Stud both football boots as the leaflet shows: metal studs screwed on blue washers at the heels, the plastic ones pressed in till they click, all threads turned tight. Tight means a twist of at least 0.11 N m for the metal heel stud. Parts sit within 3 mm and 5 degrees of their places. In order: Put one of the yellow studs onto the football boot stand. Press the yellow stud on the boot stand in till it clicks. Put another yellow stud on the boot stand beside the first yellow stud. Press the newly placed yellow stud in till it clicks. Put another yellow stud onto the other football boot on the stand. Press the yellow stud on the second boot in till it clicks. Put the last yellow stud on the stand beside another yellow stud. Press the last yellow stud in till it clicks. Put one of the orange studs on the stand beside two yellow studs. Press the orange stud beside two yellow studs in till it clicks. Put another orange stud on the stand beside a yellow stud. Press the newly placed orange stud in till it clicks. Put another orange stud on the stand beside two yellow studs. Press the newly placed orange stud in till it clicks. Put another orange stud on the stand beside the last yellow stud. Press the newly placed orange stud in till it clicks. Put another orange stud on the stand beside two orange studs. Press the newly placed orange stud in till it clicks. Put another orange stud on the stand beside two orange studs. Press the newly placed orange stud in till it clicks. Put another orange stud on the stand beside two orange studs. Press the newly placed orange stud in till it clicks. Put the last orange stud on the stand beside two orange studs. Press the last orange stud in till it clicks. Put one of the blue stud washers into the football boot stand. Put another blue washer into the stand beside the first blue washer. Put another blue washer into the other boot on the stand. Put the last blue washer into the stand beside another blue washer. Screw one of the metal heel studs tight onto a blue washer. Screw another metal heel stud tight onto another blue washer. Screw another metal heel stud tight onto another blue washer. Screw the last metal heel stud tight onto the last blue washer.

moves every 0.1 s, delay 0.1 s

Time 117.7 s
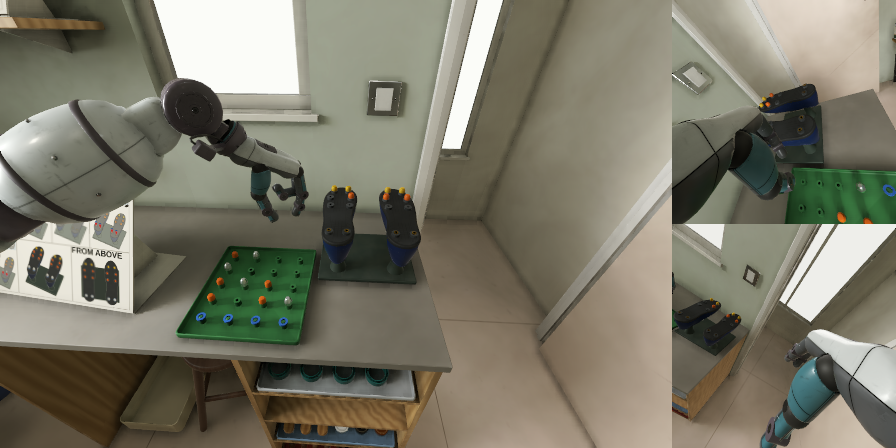C536 R612510303500600501504499600119t521486652i530630654m506630655e671537224 L470579369502600502410502457015t521467653i523417655m509446593e360560295 E503536

L481546482
L482545483
L485541486
L489534490e490504483
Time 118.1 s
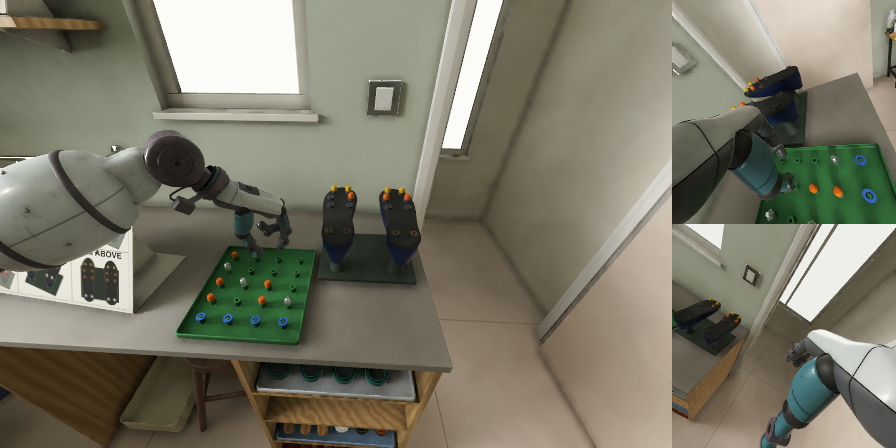C536 R612510303500600501504499600119t521486652i530630654m506630655e671537224 L462597361502600501410502457015t521467653i523417655m509446593e351566282 E503536

L494526495
L497519498
L500515499
L500511500
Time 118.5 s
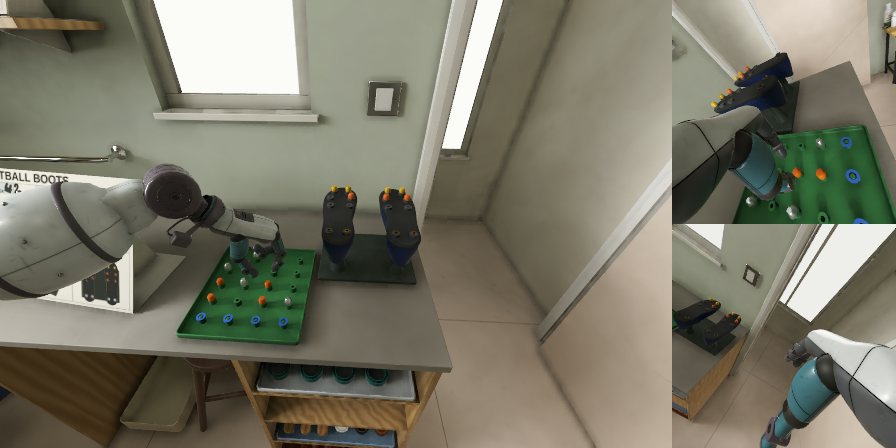C536 R612510303500600501504499600119t521486652i530630654m506630655e671537224 L459608358502600501410502457015t521467653i523417655m509446593e348568277 E503536

L500506500
hold
hold
hold
hold
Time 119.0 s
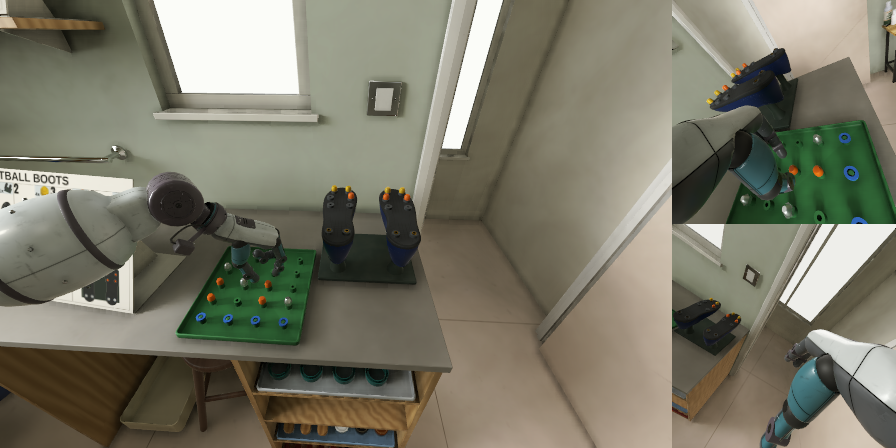C536 R612510303500600501504499600119t521486652i530630654m506630655e671537224 L459612358502600501410502457015t521467653i523417655m509446593e348569276 E503536

hold
L501507500t500497500i500503500
L501514501t501494499i501506499m500500499
L501517501t500499500i500501500m499500500
L500514500t500498500i500503500
L500510500t500491498i501509498m500500497
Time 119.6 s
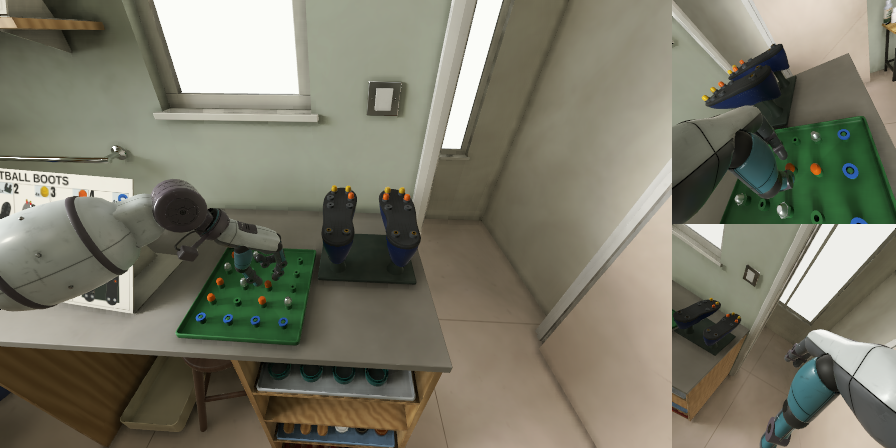C536 R612510303500600501504499600119t521486652i530630654m506630655e671537224 L459616358502600501410502457009t522463653i524421654m509446592e348571276 E503536

L500506500t500501500i500501500m501500500
L500503500t500503501i500496501m500500501
Lt500505501i499493501m500500502
Li499497501
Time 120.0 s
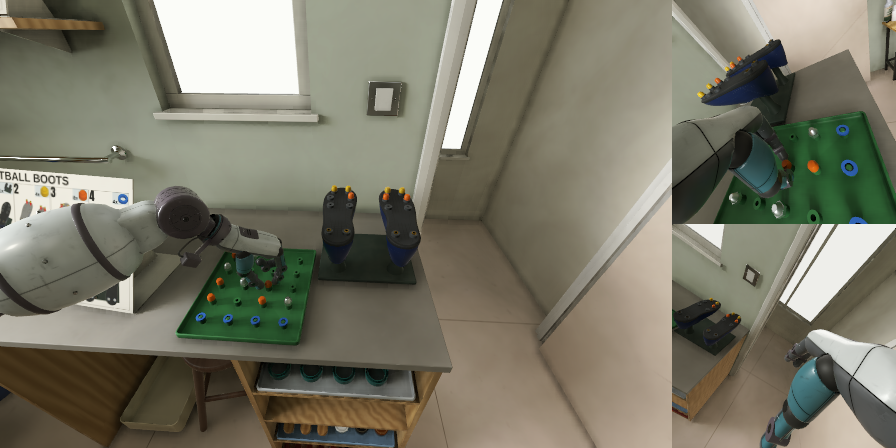C536 R612510303500600501504499600119t521486652i530630654m506630655e671537224 L459619358502600501410502457008t521462653i524423655m509446592e348572276 E503536

Li500499500
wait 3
Lt500499500i500502500
Lt500496500i500505500
Li500505500
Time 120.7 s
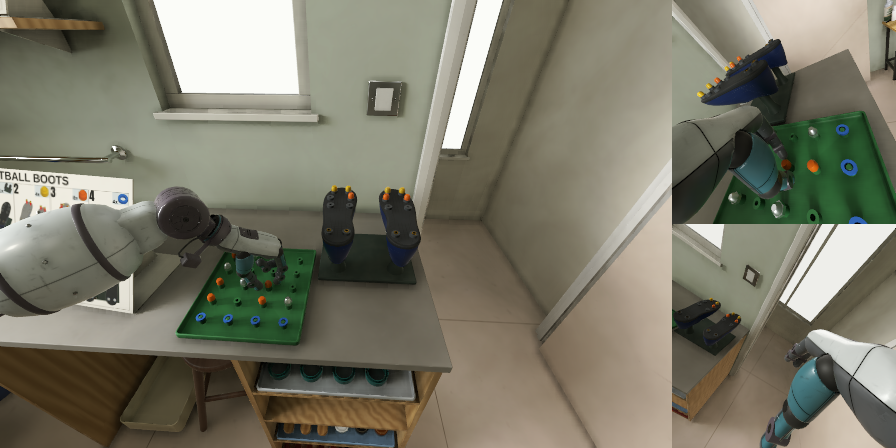C536 R612510303500600501504499600119t521486652i530630654m506630655e671537224 L459619358502600501410502457011t521464653i524421655m509446593e348572275 E503536

Lt500496500i500505500
Lt500497500i501505500
Lt500497500i501505500
Lt500499500i500503499
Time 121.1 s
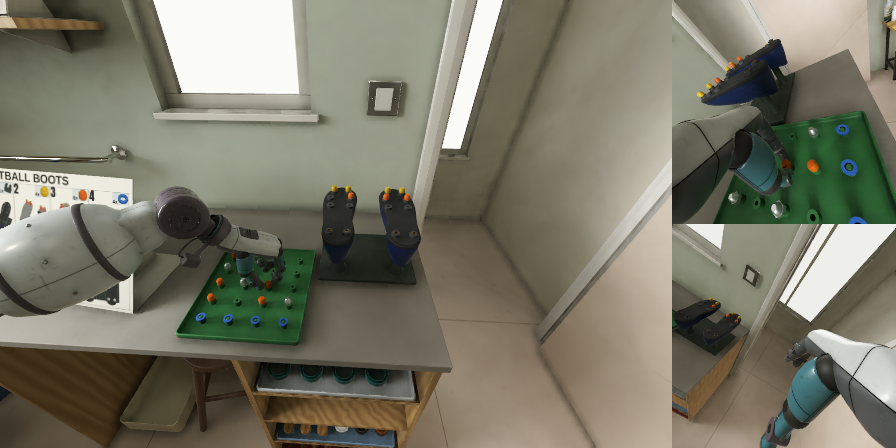C536 R612510303500600501504499600119t521486652i530630654m506630655e671537224 L459619358502600501410502457004t522460653i524426655m509446593e348572275 E503536

Lt501492498i501508497m500500497
Lt501486496i502514495m500501496
Lt502484495i503515495m500500496
Lt502484495i503516495m500500496
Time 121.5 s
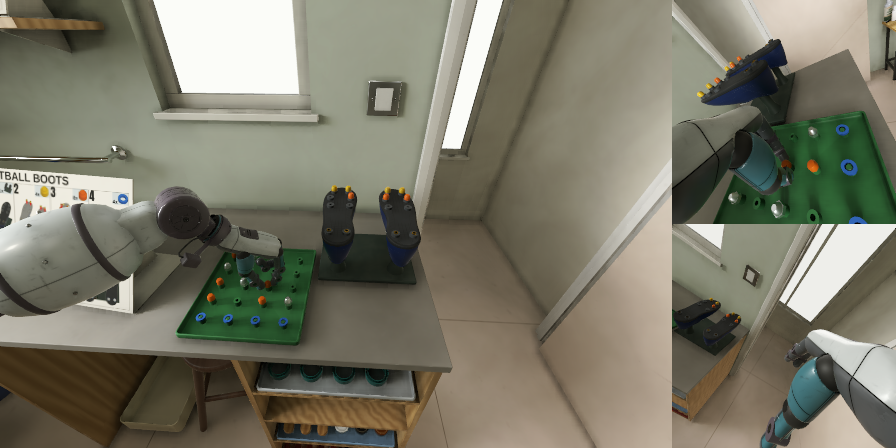C536 R612510303500600501504499600119t521486652i530630654m506630655e671537224 L459619358502600501410502457002t521459653i524428655m509446590e348572275 E503536

Lm500500496
Lm500500496
Li502516494m500500496
hold
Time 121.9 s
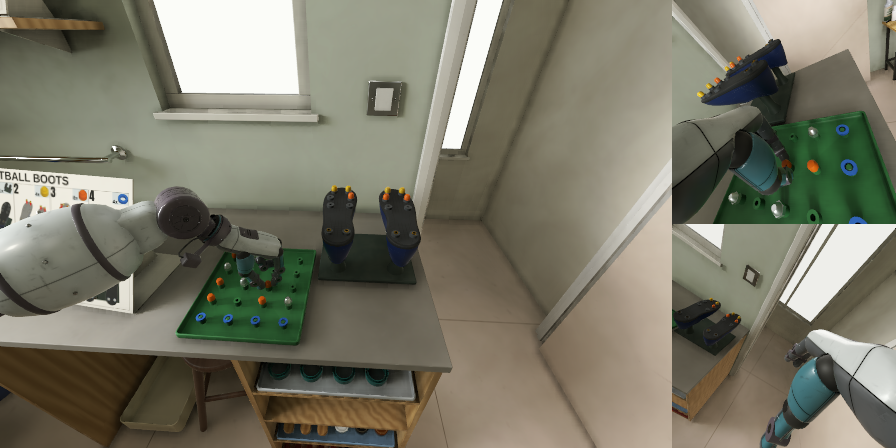C536 R612510303500600501504499600119t521486652i530630654m506630655e671537224 L459619358502600501410502457001t521458653i525428655m509446585e348572275 E503536

Lm500500496
hold
L500497500
L500492500m500499498
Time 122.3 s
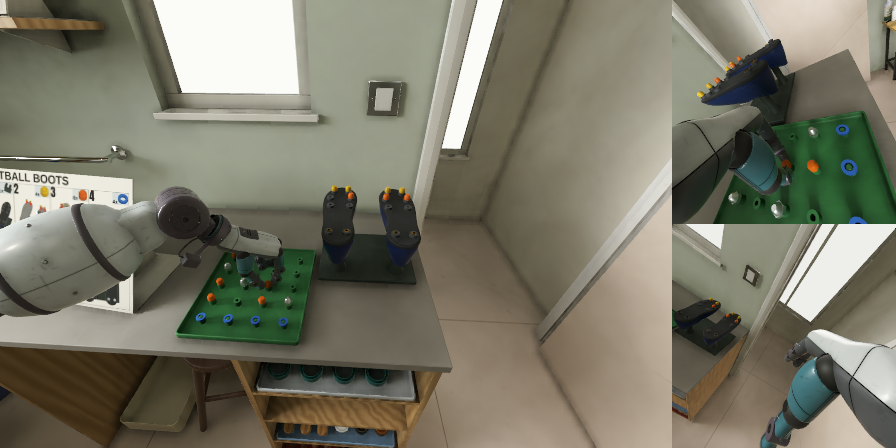C536 R612510303500600501504499600119t521486652i530630654m506630655e671537224 L459619358502600501410502457001t521458653i524428655m509446580e348572275 E503536

L500487500
L501482501
L503473504
L507463509e505487514
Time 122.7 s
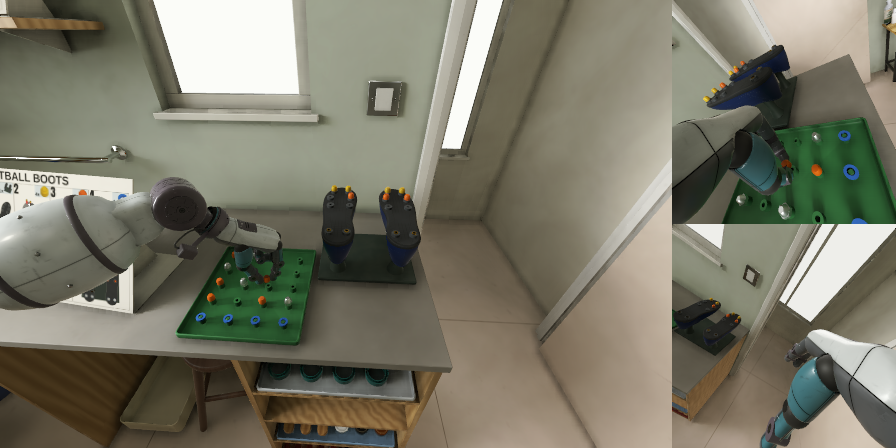C536 R612510303500600501504499600119t521486652i530630654m506630655e671537224 L459614358502600501410502457002t521458653i524428655m509445579e348571276 E503536

L511456515
L515453519
L517452521
L518452523
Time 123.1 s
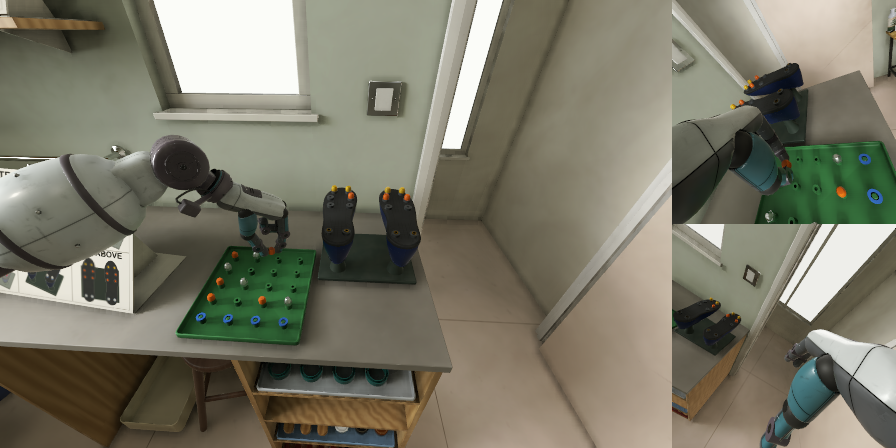C536 R612510303500600501504499600119t521486652i530630654m506630655e671537224 L464595365502600501410502457002t521458653i524428655m509445579e352566284 E503536

L519454525
L522458528e528484534
L526469533e533487535
L531481539e537490535
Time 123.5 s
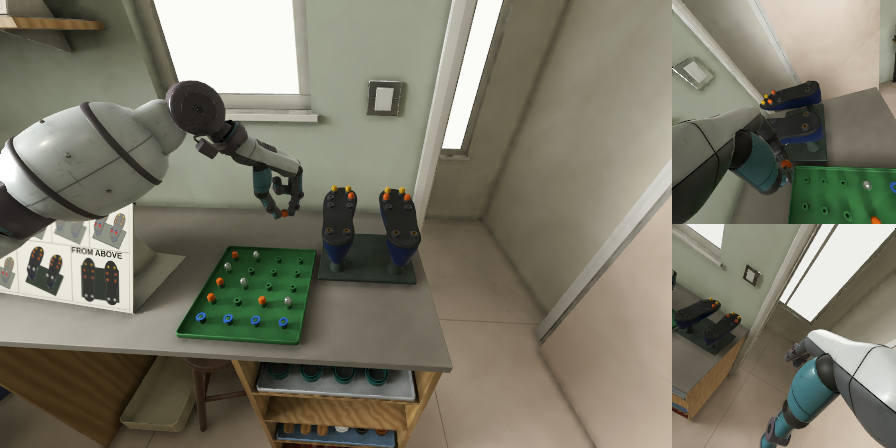C536 R612510303500600501504499600119t521486652i530630654m506630655e671537224 L472576376502600500410502457002t521458653i524428655m509445579e363561298 E503536

L534493543e541494534
L534500544e543497532
L533504543t503484495m500499500e542498528
L531506540e540497525
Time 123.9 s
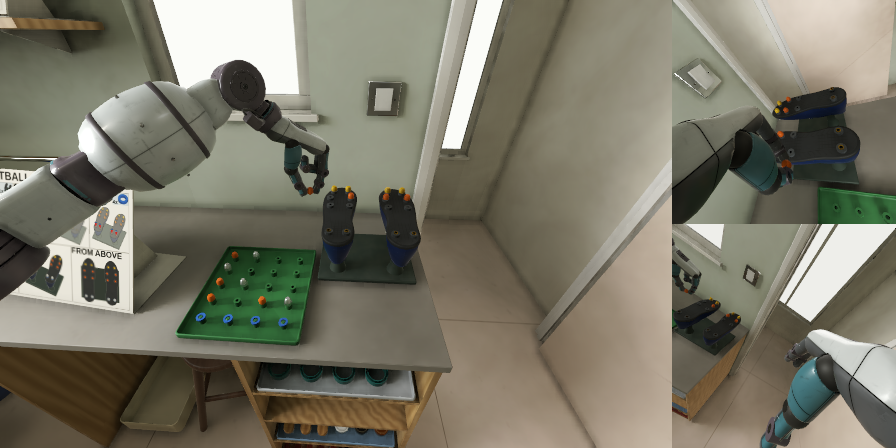C536 R612510303500600501504499600119t521486652i530630654m506630655e671537224 L486573394502600500409501457002t521458653i524428655m509445579e380558312 E503536

L525510533
L518515523
L509518513
L502518505
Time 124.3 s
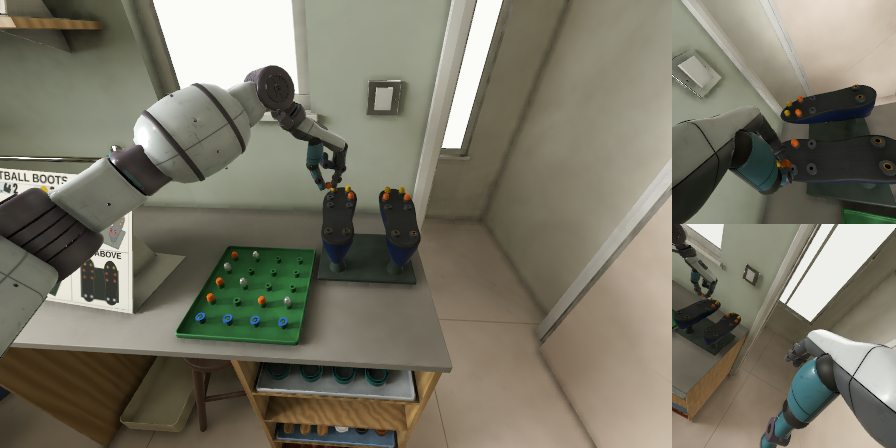C536 R612510303500600501504499600119t521486652i530630654m506630655e671537224 L496577406501600500410501457002t521458653i524428655m509444579e394557321 E503536

L499514501
L499509500
L500504500
hold
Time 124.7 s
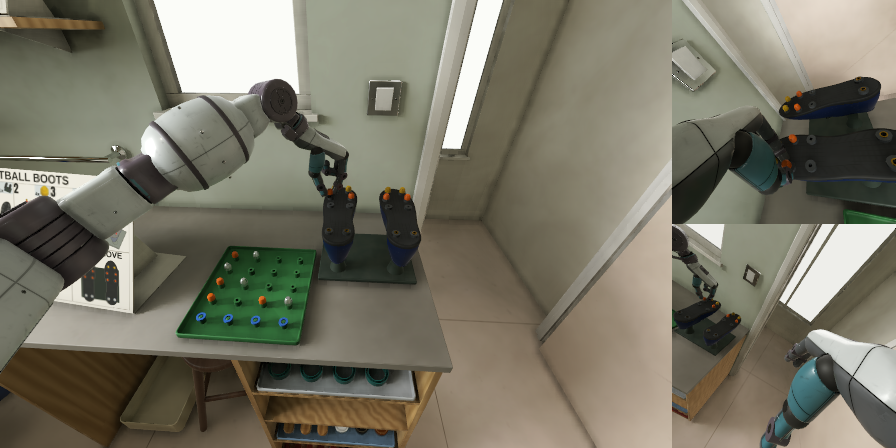C536 R612510303500600501504499600119t521486652i530630654m506630655e671537224 L496582407502600501410502457002t521458653i524428655m509444579e395560321 E503536

hold
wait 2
L501501500
L502502500t504484495i502515495
L502503500
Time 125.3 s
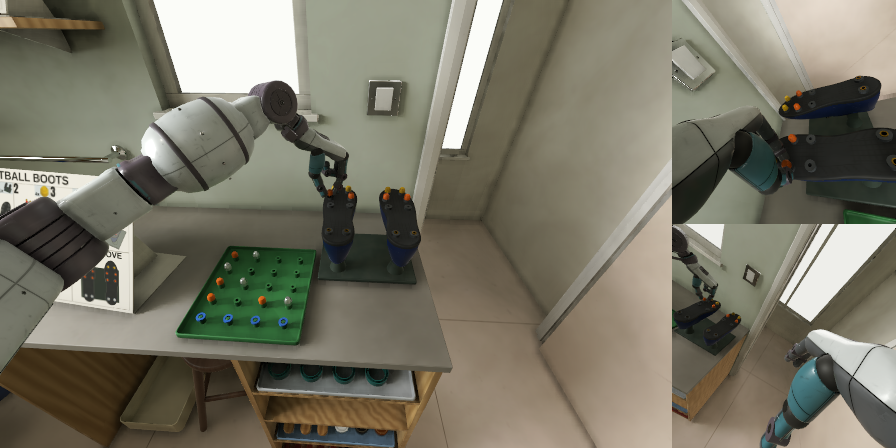C536 R612510303500600501504499600119t521486652i530630654m506630655e671537224 L496583407502600501410502457002t521458653i524428655m509444579e395560321 E503536

L501503500
L500504500
L500504500
L500504500
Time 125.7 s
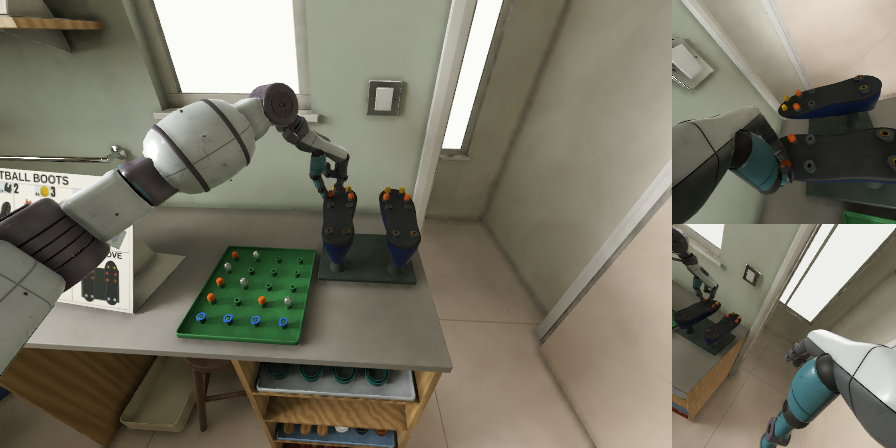C536 R612510303500600501504499600119t521486652i530630654m506630655e671537224 L496584407502600501410502457002t522458653i524428655m509444579e395561321 E503536

hold
L500504500
hold
hold
L500502500
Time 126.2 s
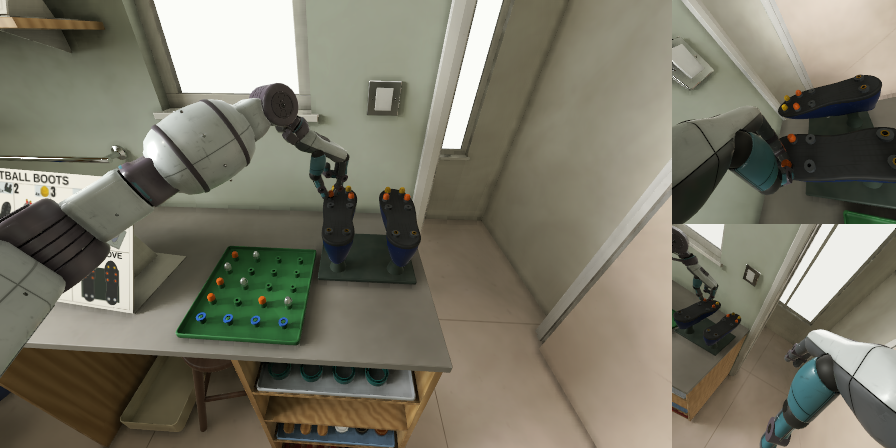C536 R612510303500600501504499600119t521486652i530630654m506630655e671537224 L496584407502600501410502457002t522458653i524428655m509444579e395561321 E503536

L500500500
L500498500
L500495500
hold
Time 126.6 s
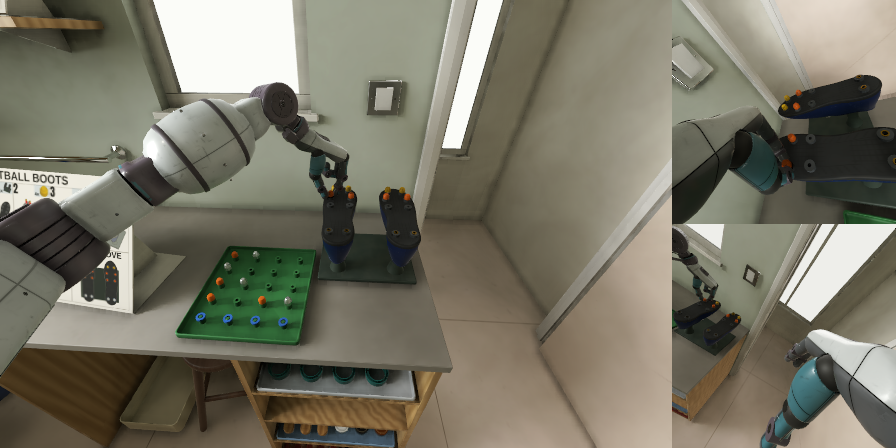C536 R612510303500600501504499600119t521486652i530630654m506630655e671537224 L496583407502600501410502457002t523458653i524428655m509444579e395561320 E503536

hold
L500500500
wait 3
L500500500
L500502501
L500503501
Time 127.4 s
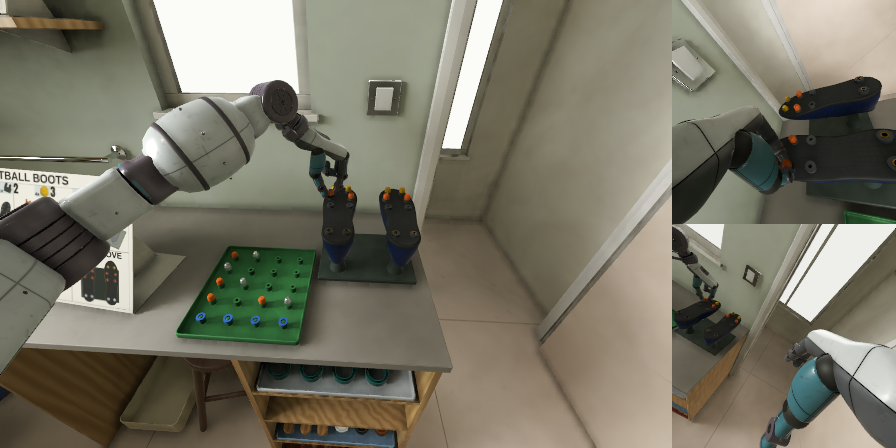C536 R612510303500600501504499600119t521486652i530630654m506630655e671537224 L496583407502600501410502457002t523458653i524428655m509444579e395560321 E503536

L500504501t502485495i503516494
L500504500
L500504500
hold
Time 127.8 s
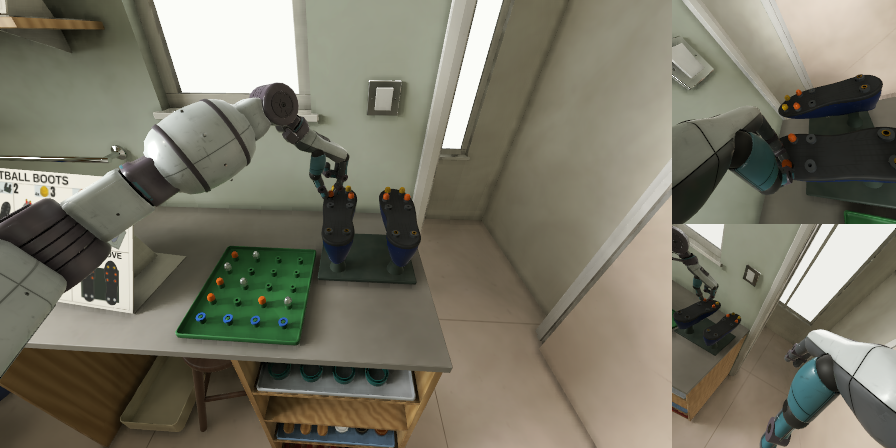C536 R612510303500600501504499600119t521486652i530630654m506630655e671537224 L496584407502600501410502457002t523458653i524428655m509444579e395561321 E503536

hold
Lt501488497i501512496
Lt500496499i500504499
Lt500501500i501500500
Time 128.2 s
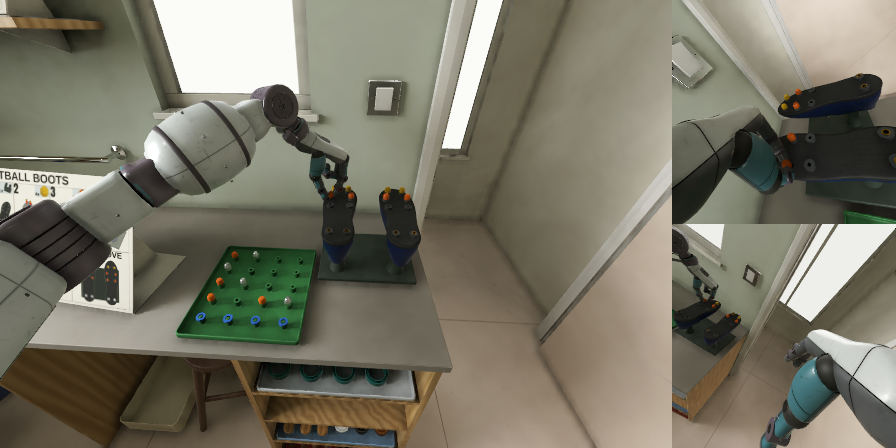C536 R612510303500600501504499600119t521486652i530630654m506630655e671537224 L496584407502600501410502457003t523459653i524428655m509444579e395561321 E503536

Li500499500
hold
Lt501500500i500499500
Lt500503500i500497500
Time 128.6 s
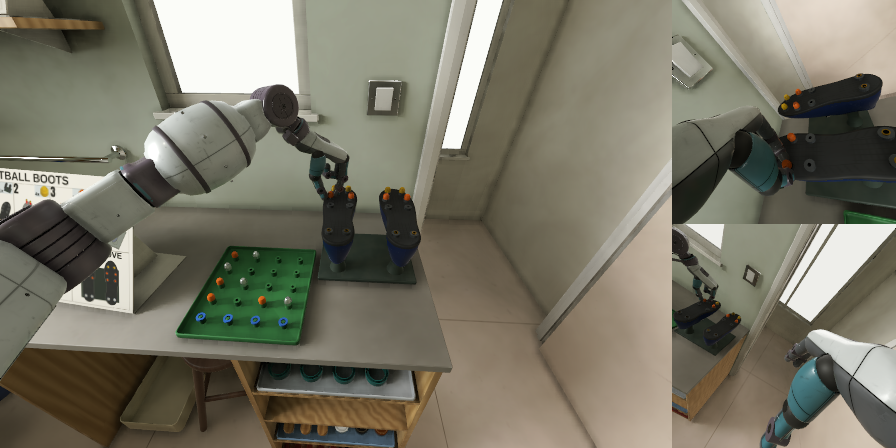C536 R612510303500600501504499600119t521486652i530630654m506630655e671537224 L496584407502600501410502457005t522460653i524426655m509444579e395561321 E503536

Lt500505500i499493500m500501503
Lt499505500i499492499m500501504
Lt499502500i498493499m500501509
Lt499499500i499497500m500500505
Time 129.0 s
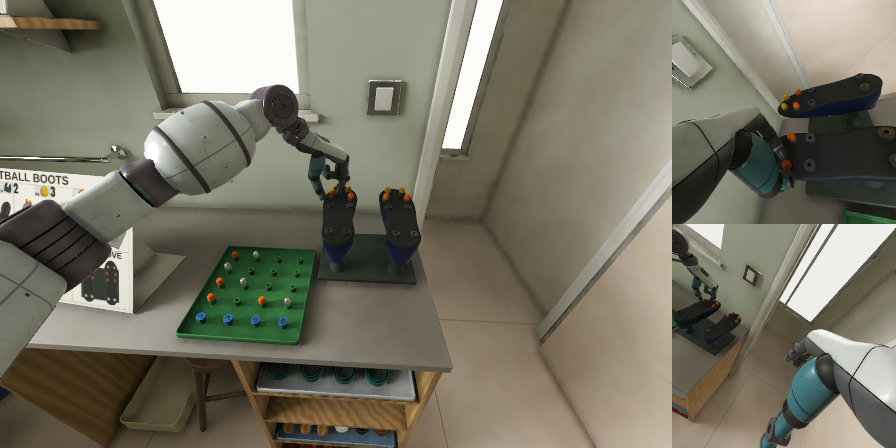C536 R612510303500600501504499600119t521486652i530630654m506630655e671537224 L496585407502600501410502457012t522465653i524421655m509445581e395561321 E503536

Li500501500
L500498500m500500503
L500495500i500502500
L500491500
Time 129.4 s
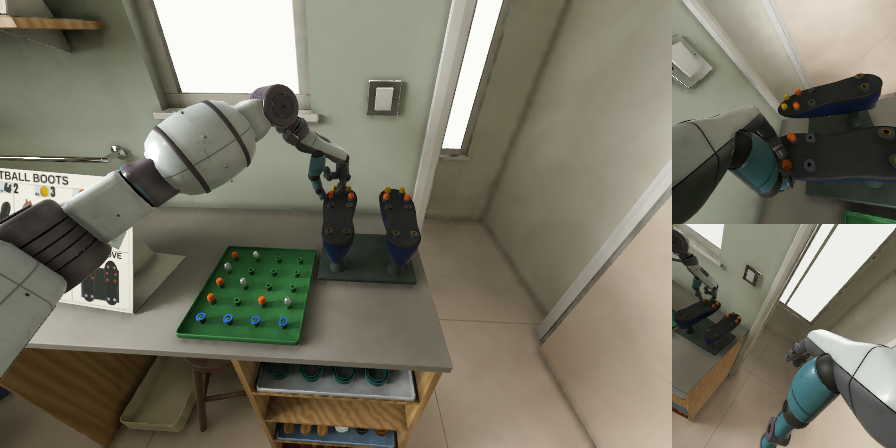C536 R612510303500600501504499600119t521486652i530630654m506630655e671537224 L496584407502600501410502457012t521464653i523419654m509445588e395561321 E503536

L501489499m500500503
L501489499
L500493499m500500503
L500497500
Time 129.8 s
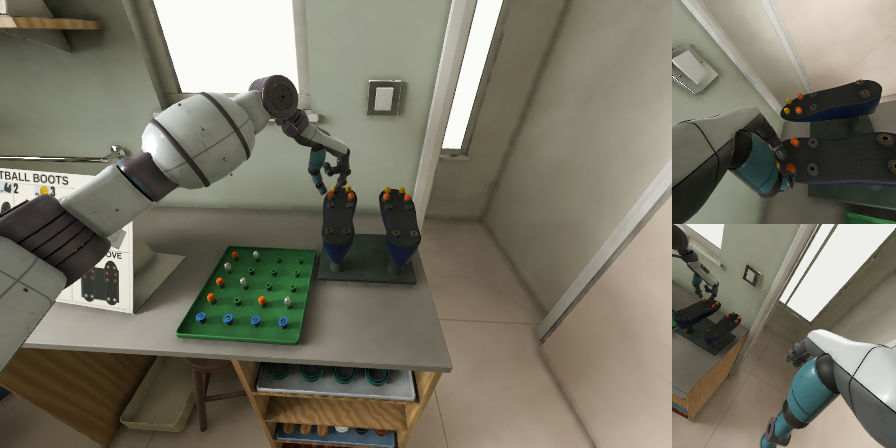C536 R612510303500600501504499600119t521486652i530630654m506630655e671537224 L497580407502600501410502457012t521464653i523419655m509446591e396560321 E503536

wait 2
Lt500497500i500502500
Lt500496500i500504500
Lt500496500
Lt500496500i501504500
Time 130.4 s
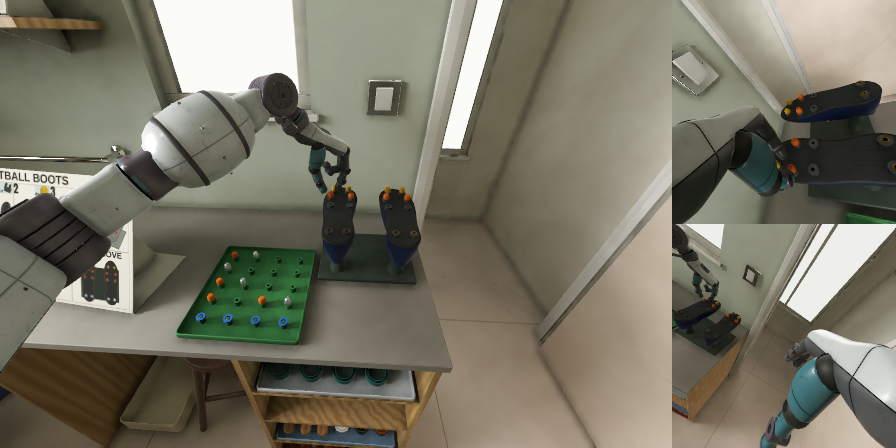C536 R612510303500600501504499600119t521486652i530630654m506630655e671537224 L497579407502600501410502457008t522462653i523421655m509446593e396559321 E503536

Lt500496500i501504500
Lt500496500
Lt500496500i500504500
Lt500496500i500504500
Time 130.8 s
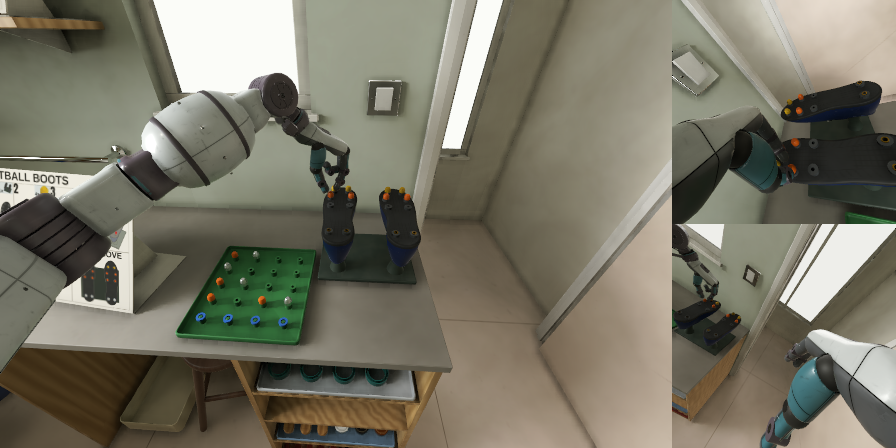C536 R612510303500600501504499600119t521486652i530630654m506630655e671537224 L497580407502600501410502457001t522457653i524426655m509445593e396559321 E503536

Lt499496500i500504500
Lt499496500i500504500
Lt500496500i501504500
Lt500496500i500504500
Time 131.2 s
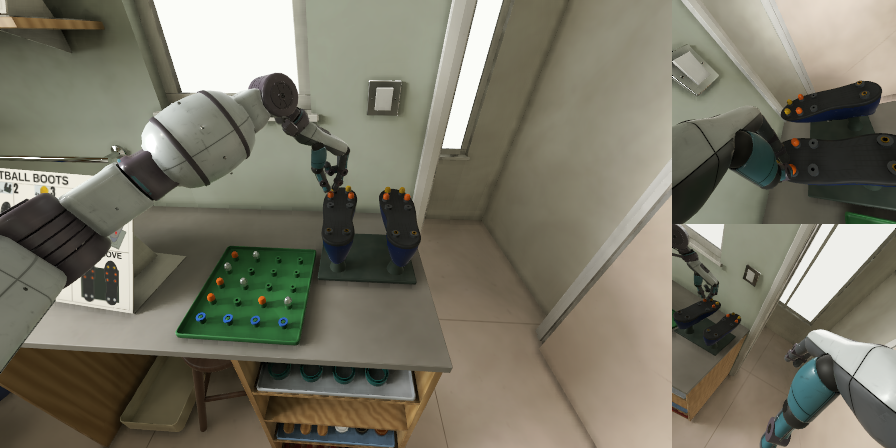C536 R612510303500600501504499600119t521486652i530630654m506630655e671537224 L497579407502600501410502457000t521452653i524431655m509445593e396559321 E503536

L500502500t500497499i500503499
L500504500t501489496i502511496m500500497e498499499
L500507500t501486495i502514495m500501496
L500508500t501491497i501509497
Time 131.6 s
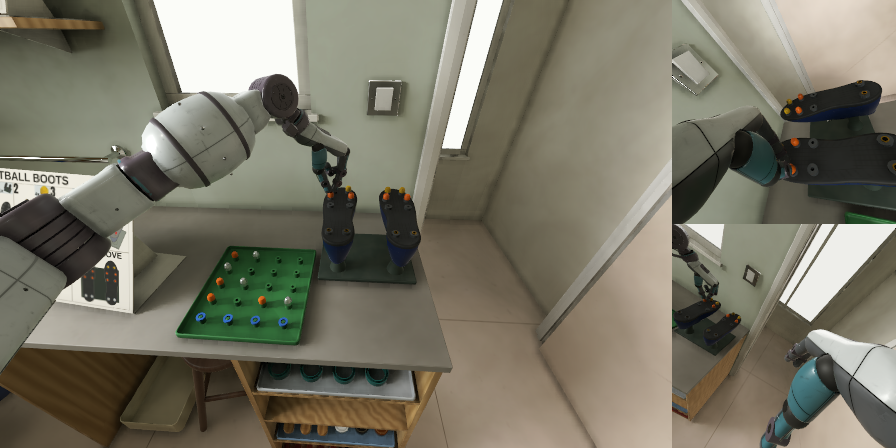C536 R612510303500600501504499600119t521486652i530630654m506630655e671537224 L497580407502600501410502457000t521449653i525434655m509445592e395559321 E503536

L501511500t502490497i502510497m500500496
L501513501t502489497i502511497m500500496
L500513501i502512496
L500513501t502492498i501508497m500500498
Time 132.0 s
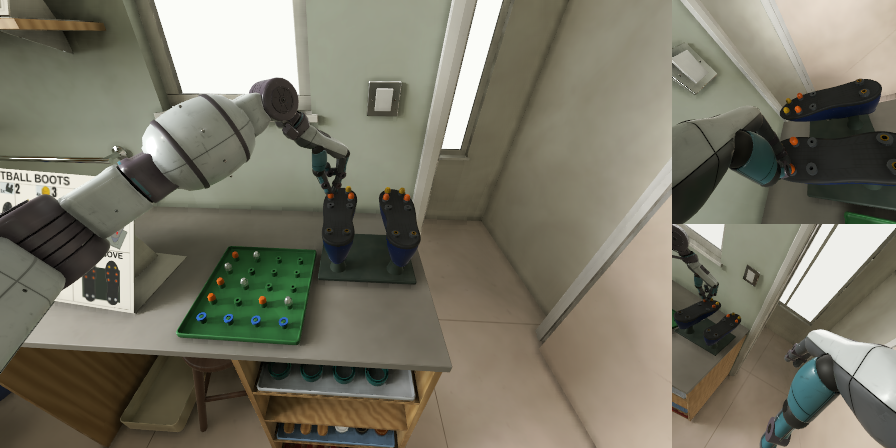C535 R612510303500600501504499600119t521486652i530630654m506630655e671537224 L497581407502600501410502457000t521449653i525434655m509446587e395560322 E503536

Lt502491497i502509497
Lt502490497i502510497
Lt502492497i501508497
L501509501t501494498i500506497m500500501
L501501501t501503499i499497499m500500504
L500494501t501514500i498487500m500500507
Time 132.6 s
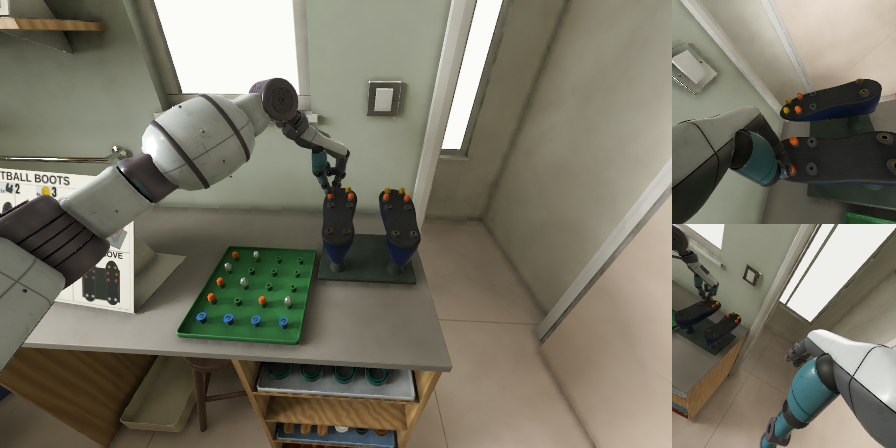C535 R612510303500600501504499600119t521486652i530630654m506630655e671537224 L497581407502600501410502457000t520449653i525434655m509446585e395560322 E503536

L500487500t501517501i498484501m500500507
L495483492
L488483481i499494500
L480488469e469497484
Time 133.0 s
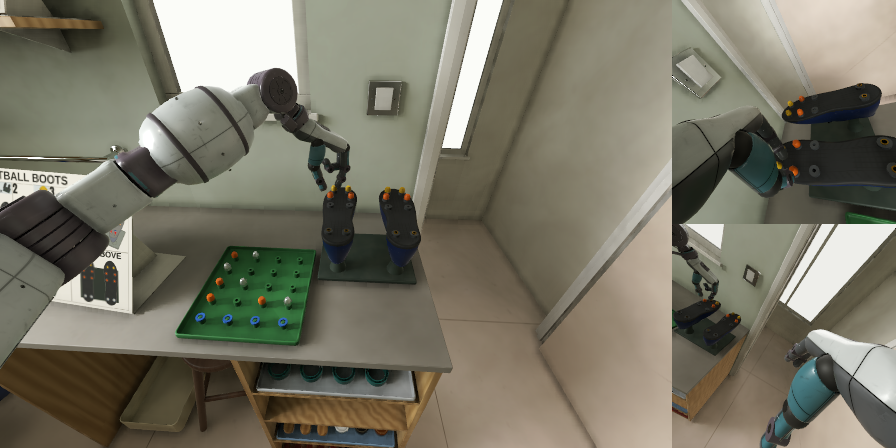C536 R612510303500600501504499600119t521486652i530630654m506630655e671537224 L496577405501600501410502457012t521464653i523419655m509446593e395558321 E503536

L474493459e459498477
L469497454
L468499452
L469500451
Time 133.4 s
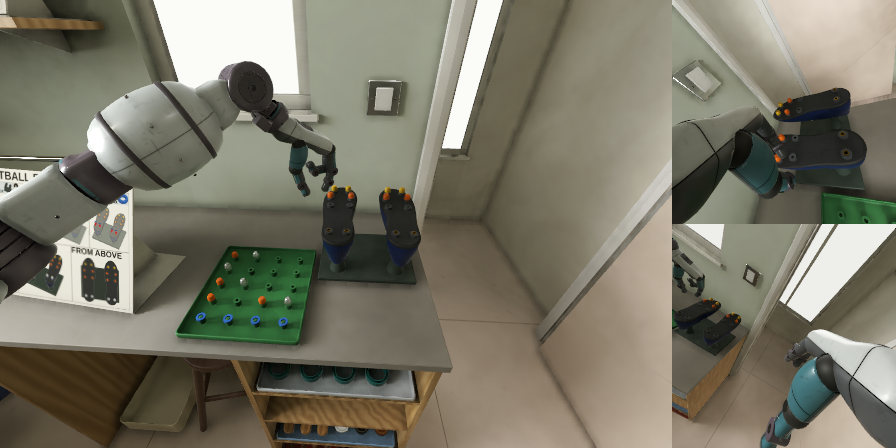C536 R612510303500600501504499600119t521486652i530630654m506630655e671537224 L486573390501600502410502457015t521466653i523417655m509446593e379557312 E503536

L469503451
L470511453e460503462
L472523457e463505461
L475535462e467508461
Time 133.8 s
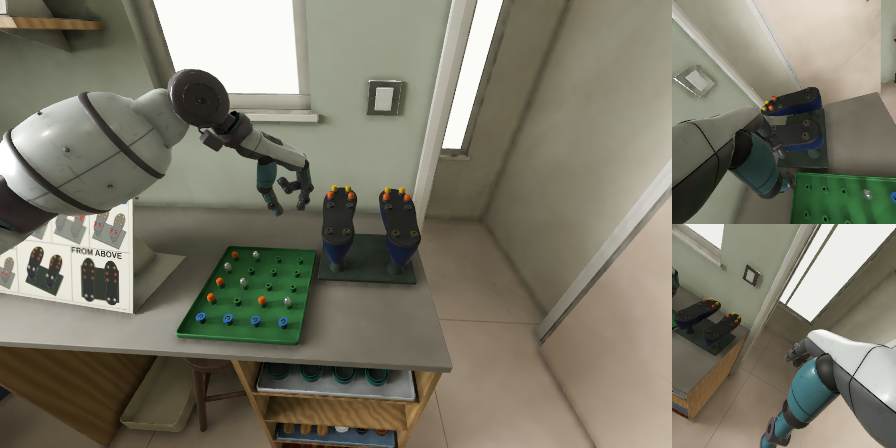C536 R612510303500600501504499600119t521486652i530630654m506630655e671537224 L473575370502600502410502457015t521466653i523417655m509446593e362559297 E503536

L478543466
L480545469
L481546471
L483542475
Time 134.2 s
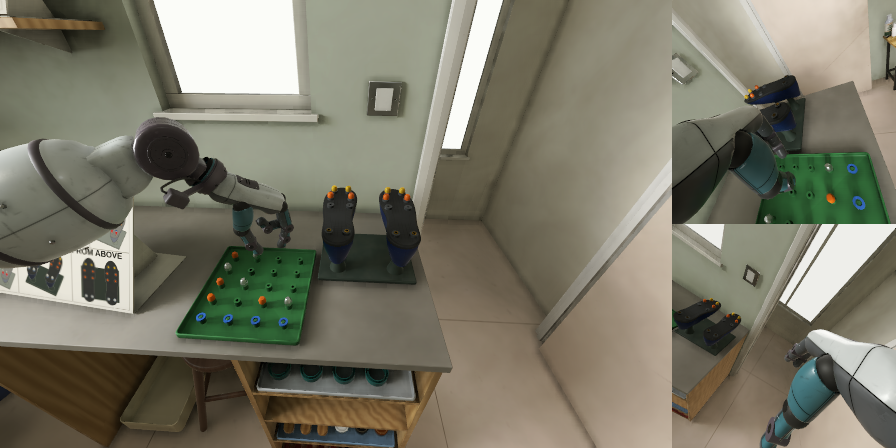C536 R612510303500600501504499600119t521486652i530630654m506630655e671537223 L464591355502600501410502457015t521466653i523417655m509446593e349563281 E503536

L487536480
L492529487
L496523494e495501491
L499517498
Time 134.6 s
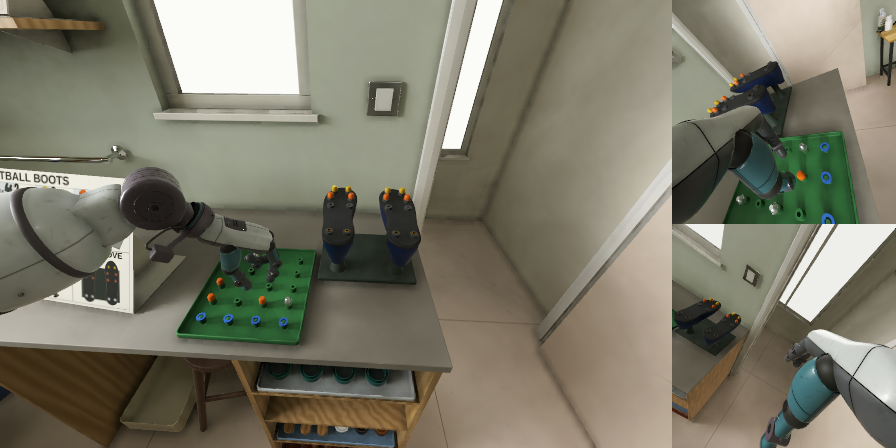C536 R612510303500600501504499600119t521486652i530630654m506630655e671537224 L459605347502600501410502457015t521466653i523417655m509446593e343566270 E503536

L500512500
L500507500
hold
hold
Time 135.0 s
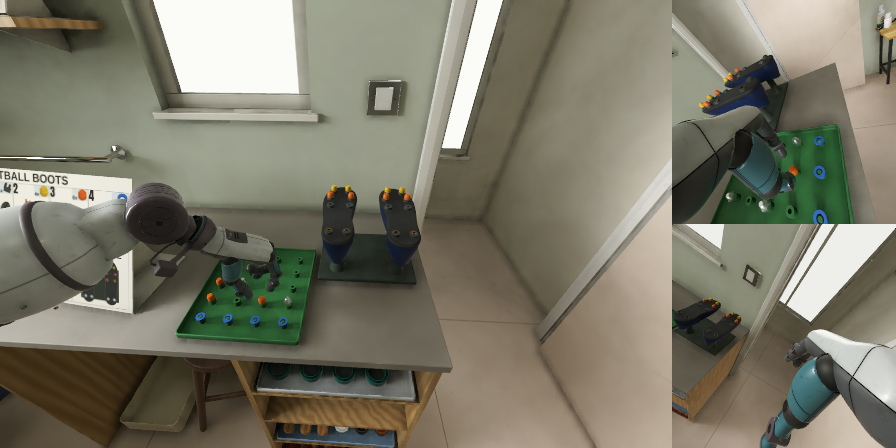C536 R612510303500600501504499600119t521486652i530630654m506630655e671537224 L458612346502600501410502457015t521466653i523417655m509446593e343566269 E503536

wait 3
L500507500t500498500i500501500
L500514501t501493499i501506499m500500499
L501516501t500498500i500502500m499500500
L500514500t500496499i500504499m500500499
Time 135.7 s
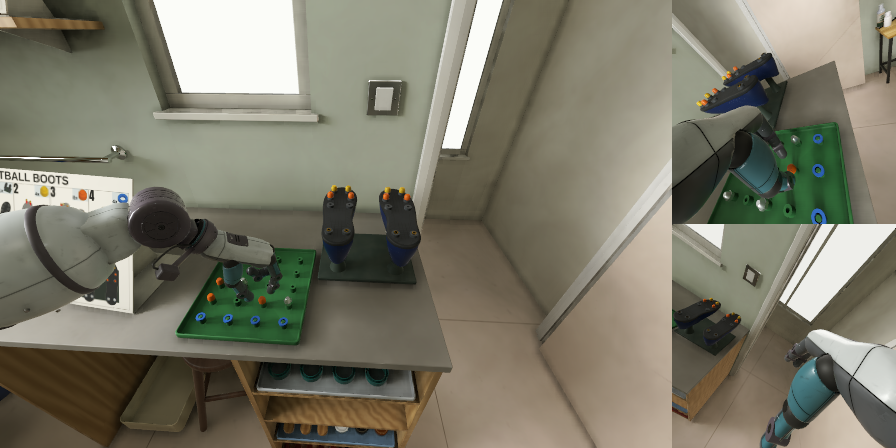C536 R612510303500600501504499600119t521486652i530630654m506630655e671537224 L458614346502600501410502457012t522464653i523419655m509446593e343567269 E503536

L500510500t500502500i500499500m500499500
L500507500t500502500
Lm500500501
hold
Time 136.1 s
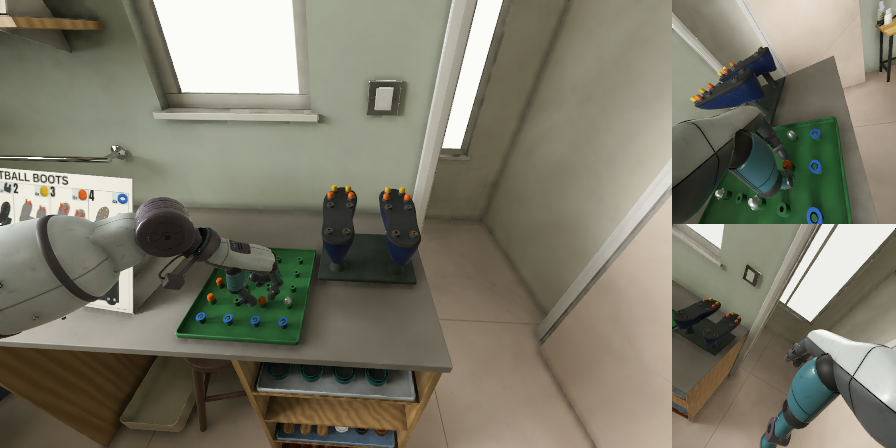C536 R612510303500600501504499600119t521486652i530630654m506630655e671537224 L458619346502600501410502457010t522463653i523421654m509445593e343569268 E503536

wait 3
Lt500497500i500501500
Lt500495500i500503500
hold
Lt499496500i500503500
